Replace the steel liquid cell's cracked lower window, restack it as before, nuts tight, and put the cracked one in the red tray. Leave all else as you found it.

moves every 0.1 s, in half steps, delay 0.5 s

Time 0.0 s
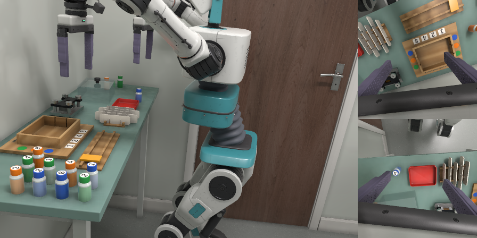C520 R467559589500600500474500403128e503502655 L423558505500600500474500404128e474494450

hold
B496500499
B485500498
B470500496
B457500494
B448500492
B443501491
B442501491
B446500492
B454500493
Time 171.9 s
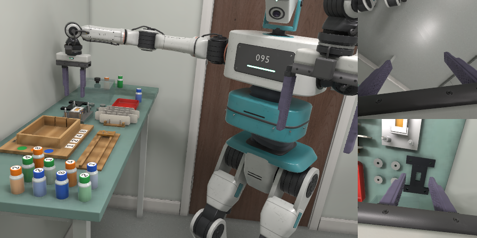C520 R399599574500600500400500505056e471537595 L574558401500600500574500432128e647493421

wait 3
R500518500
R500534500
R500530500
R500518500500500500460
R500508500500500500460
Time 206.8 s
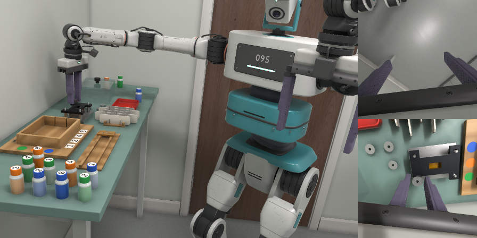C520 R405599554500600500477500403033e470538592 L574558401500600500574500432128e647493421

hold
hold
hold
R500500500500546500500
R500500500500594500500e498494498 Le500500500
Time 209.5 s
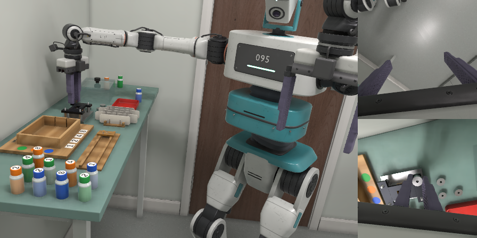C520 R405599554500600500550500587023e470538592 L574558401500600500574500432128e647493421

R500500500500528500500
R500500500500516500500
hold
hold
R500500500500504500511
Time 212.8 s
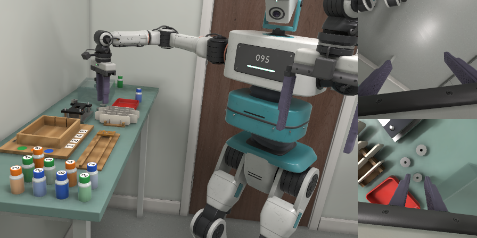C520 R427605581500600500433500574034e490536622 L574558401500600500574500432128e647493421

R500528502
R500518500500500500466
R500508500
R500502500
hold
hold
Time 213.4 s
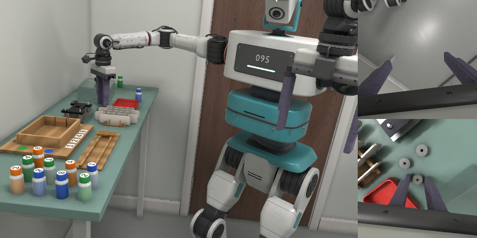C520 R427609581500600500433500574034e490536622 L574558401500600500574500432128e647493421

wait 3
R500480500
R500460500500496500500
R498444494500470500500
R497436484500438500500
R495438467500410500500
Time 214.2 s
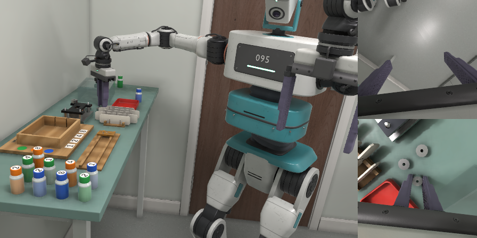C520 R427611581500600500433500574023e490536622 L574558401500600500574500432128e647493421

R492450453500394498500
R487472437500386498500
R486492423500384500500
R485500413500386500500
R483500408500386500500e457500438 Le500500500
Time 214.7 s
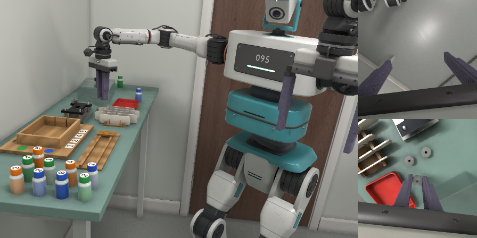C520 R427600579500600500417500556023e489536621 L574558402500600500574500432128e647493421

R482500404500386502500e459496433
R482500404498386502500e464496429
R483504410498384500500
R484506420500388500500
R491508443500404502500
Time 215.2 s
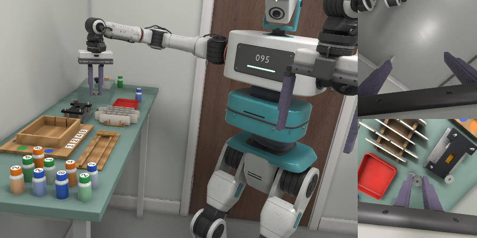C520 R424593563500600500407500464023e479537609 L574558401500600500574500432128e647493421

R495508465500424502500
R497504484498456500500
R498502496
hold
hold
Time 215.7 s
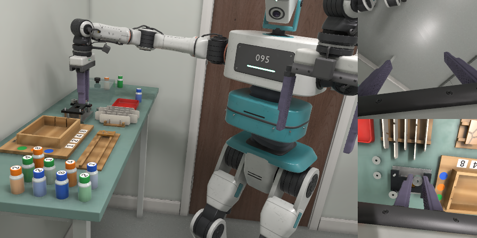C520 R418593536500600500501500400023e469536590 L574558401500600500574500432128e647493421

hold
hold
hold
R500508500
R498516500
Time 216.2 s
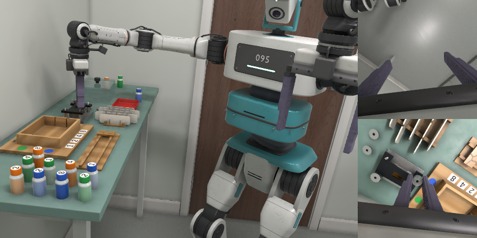C520 R418594531500600500536500407023e468537586 L574558401500600500574500432128e647493421

R498516500502498500500
R500510500
R502508500
R500508500
hold
R500502500
hold
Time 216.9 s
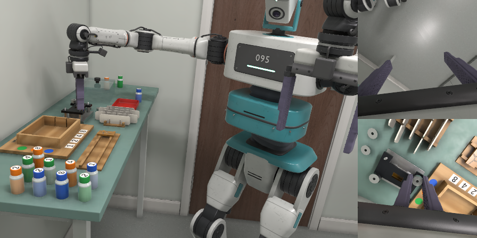C520 R417597531500600500537500407023e468538586 L574558401500600500574500432128e647493421

hold
R500502500500550500500
R500502500500598500500
R500502500500612500500
R500502500500612500500
R500502500500612500500e500496502
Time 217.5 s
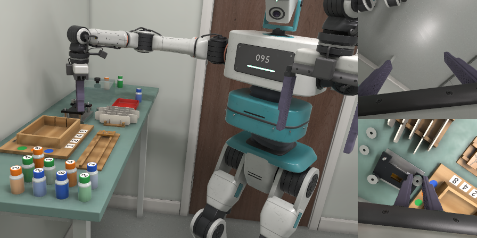C520 R418598531500600500537500407023e468538586 L574558401500600500574500432128e647493421

R500502500500614500500
R500502500500614500500
R500502500502614500500
R500502500502614500500
R500502500500614500500
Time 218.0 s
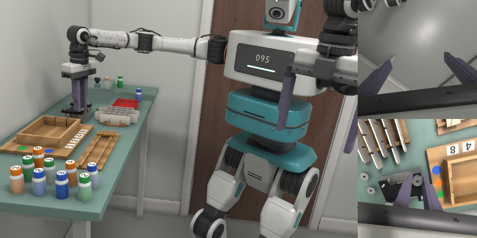C520 R418598531500600500449500414023e468539586 L574558401500600500574500432128e647493421

R500502500500614500500
R500502500502612500500e500494502
R500502500500612500500
R500502500500614500500
R500502500502614500500
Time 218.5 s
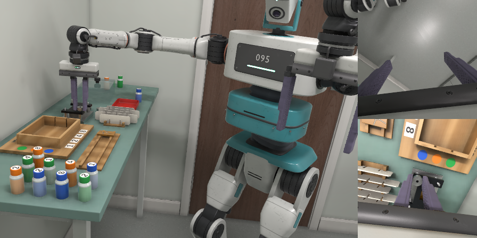C520 R417598531500600500400500506023e468538586 L574558401500600500574500432128e647493421

R500502500500614500500
R500502500500614500500
R500502500502614500500
R500502500500614500500
R500502500500614500500
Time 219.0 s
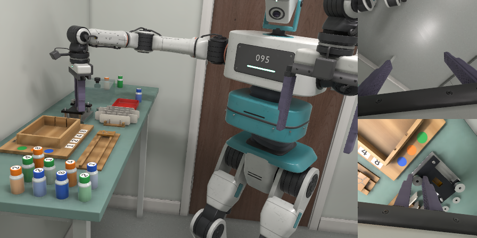C520 R417598531500600500459500591023e468538586 L574558401500600500574500432128e647493421

R500502500502612500500
R500502500500612500500e498494500
R500502500500614500500
R500502500500606500510
R500502500500566500500
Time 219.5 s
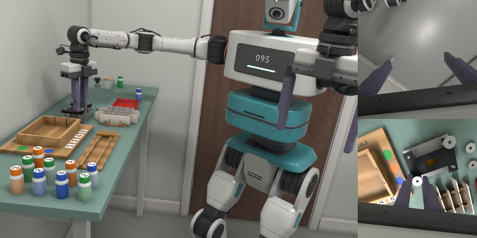C520 R417598531500600499562501579023e468539586 L574558401500600500574500432128e647493421

hold
hold
R500500500500492500500
R500498500500450500500
R500498500500406500500
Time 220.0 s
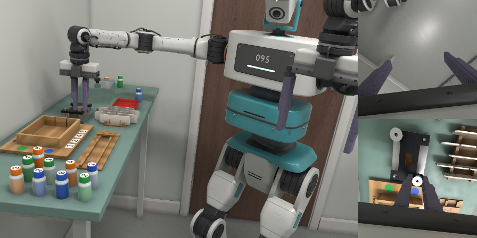C520 R418598531499600500599501489023e468538587 L574558401500600500574500432128e647493421

R500500500500388500500
R500500500500384500500
R500500500500382500500
R500500500500382500500
R500500500500384500500
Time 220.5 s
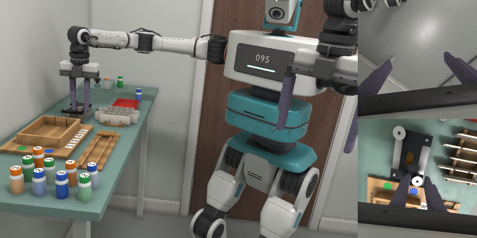C520 R418599531500600500599500512033e468539586 L574558401500600500574500432128e647493421

R500500500500384500500e498492500
R500500500500384500500
R498500500500384500500
R500502500500384498500
R500500500500384498500
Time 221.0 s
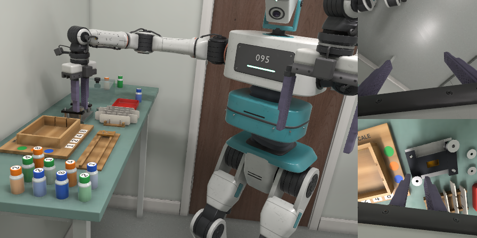C520 R418599531500600500533500594033e468539586 L574558401500600500574500432128e647493421

R500500500498382500500
R500500500498382500500
R500500500500384500500
R500500500500384500500
R500500498500384500500
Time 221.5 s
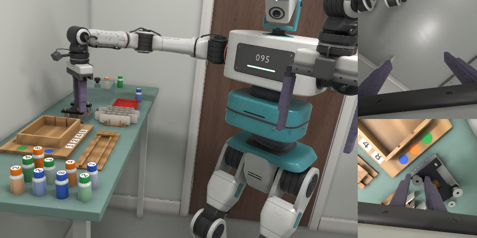C520 R418599531500600500430500571033e468538586 L574558401500600500574500432128e647493421

R500500500500384500500e498494500
R500500500500384500500
R500498500500384500500
R500500500500382500500
R500500502500386500500
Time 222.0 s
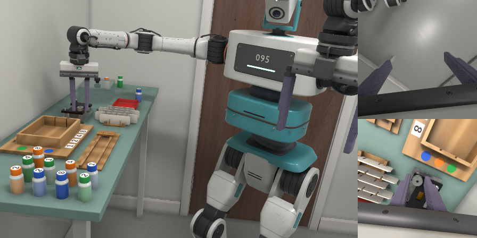C520 R418599531500600500405500467033e468539586 L574558401500600500574500432128e647493421

R500500502500402500500
R500500500500422500467
R500500500500454500500
R500500500500482500500
hold
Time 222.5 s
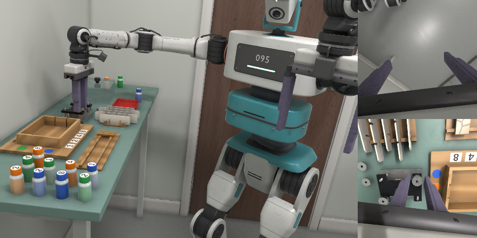C520 R418599531500600500488500401033e468538586 L574558401500600500574500432128e647493421

hold
hold
hold
R500500500502548500500
R500500500502598500500e498494498
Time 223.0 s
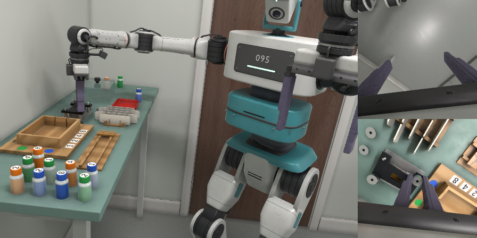C520 R418599531500600500537500407023e468538587 L574558401500600500574500432128e647493421

R500500500500612500500
R500500500500612500500
R500500500500614500500
R500500500500614500500
R500500500500614500500
R500500500500614500500
R500500500500614500500
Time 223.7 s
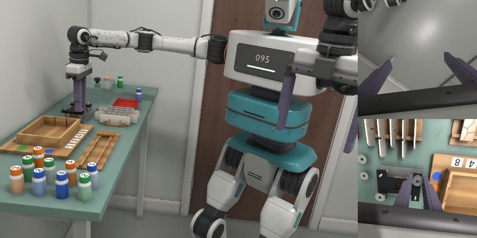C520 R418599531500600500480500402023e468538586 L574558401500600500574500432128e647493421

R500500500500614500500
R500500500500612500500e498494500
R500500500500612500500
R500500500500614500500
R500500500500614500500
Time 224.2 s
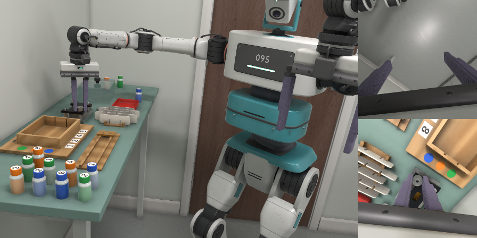C520 R418599531500600500407500463023e468539586 L574558401500600500574500432128e647493421

R500500500500614500500
R500500500500614500500
R500500500500614500500
R500500500500614500500
R500500500500614500500e498494500
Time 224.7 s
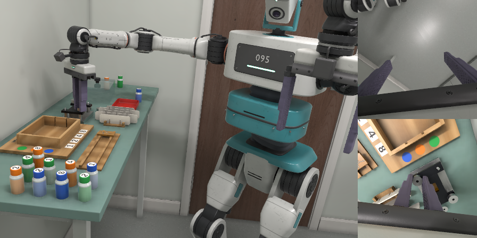C520 R417599531500600500431500573023e468538586 L574558401500600500574500432128e647493421

R500500500500614500500
R500500500500614500500
R500500500500612500500
R500500500500612500500
R500500500500606500510
